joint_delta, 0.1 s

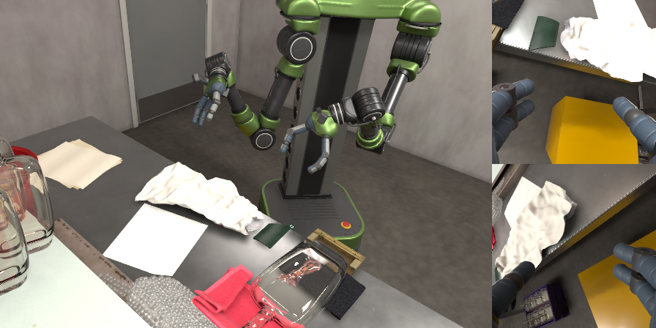R joints 85 8 145 79 -96 123, 304 -552 886, 64 -35 -68, -77 -36 -53, 80, tips 0 -49 145, 12 48 147, -12 48 146. L joints -38 41 94 53 -88 98, 544 -296 889, 37 -58 -73, -65 -72 24, 80, tips 0 49 146, 12 -47 147, -12 -48 147. Torso joints 335. Camera 1350 -570 1403, -83 13 -55, 11 99 7

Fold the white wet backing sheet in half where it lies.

R498518511495474521501t500500500i500500500m500500500 L499503510492485515501t500500500i500500500m500500500
